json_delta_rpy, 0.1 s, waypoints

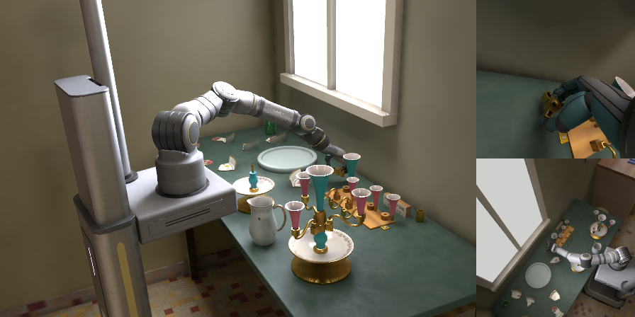R 665 57 52, 16 14 -98, 66 -75 0, 34, tips 13 15 104, 20 61 105, 5 61 105. Base. Camera -374 -1131 761, 44 81 -38, 86 -50 -7

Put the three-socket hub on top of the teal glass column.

{"arm": {"position": {"x": -91.8, "y": 15.3, "z": 54.4}, "rotation": {"roll": -0.5, "pitch": -0.2, "yaw": -15.7}, "grip": 0.23, "thumb": {"thumb_x": 0.9, "thumb_y": 14.1, "thumb_z": -2.4}, "index": {"index_x": -0.5, "index_y": -7.1, "index_z": -1.6}, "middle": {"middle_x": -0.5, "middle_y": -6.1, "middle_z": -2.0}}, "base": {"forward": 0.3, "left": 0.5, "turn_left": 0.0}}
